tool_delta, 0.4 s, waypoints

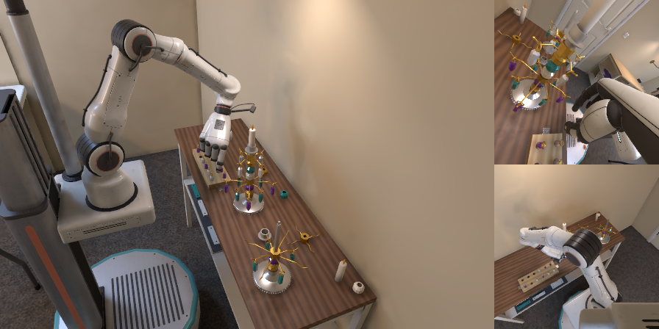R -89 794 1054, -14 99 1, -12 0 -99, 10, tips 30 48 177, 30 101 178, 8 57 91, -14 54 84, -30 54 77. Base. Camera 945, 2 60 80, 100 -3 0

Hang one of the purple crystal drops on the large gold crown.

R514437546496489506501t500500500i500500500m499500500r500500499l501500501 B500500500
